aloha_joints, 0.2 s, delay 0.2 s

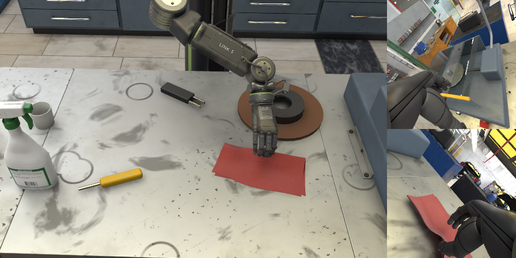R joints 43 62 -71 88 15 -58 89, 548 -447 50, 12 -16 -98, 80 -57 19, 34, tips 13 16 104, 18 62 105, 3 63 105, -11 63 102, -23 65 92. L joints 123 11 -110 87 87 -69 77, 568 -30 399, 0 0 -100, -100 0 0, 81, tips 13 10 103, 18 -89 104, 3 -90 105, -11 -90 102, -24 -88 86. Torso joints 867. Camera 939 -1079 827, -52 49 -70, 68 73 0
[2.152, 0.192, -1.924, 1.512, 1.525, -1.203, 1.340, 1.00, 0.013, 0.010, 0.103, 0.018, -0.089, 0.104, 0.003, -0.090, 0.105, -0.011, -0.090, 0.102, -0.024, -0.088, 0.086, 0.749, 1.082, -1.231, 1.544, 0.255, -1.006, 1.550, 0.42, 0.013, 0.016, 0.104, 0.018, 0.062, 0.105, 0.003, 0.063, 0.105, -0.011, 0.063, 0.102, -0.023, 0.065, 0.092, 0.867]

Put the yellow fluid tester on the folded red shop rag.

[2.152, 0.193, -1.924, 1.512, 1.524, -1.203, 1.340, 1.00, 0.013, 0.010, 0.103, 0.018, -0.089, 0.104, 0.003, -0.090, 0.105, -0.011, -0.090, 0.102, -0.024, -0.088, 0.086, 0.711, 1.319, -1.222, 1.597, 0.434, -0.834, 1.402, 0.59, 0.013, 0.009, 0.104, 0.018, 0.069, 0.105, 0.003, 0.069, 0.105, -0.011, 0.070, 0.102, -0.023, 0.071, 0.092, 0.867]
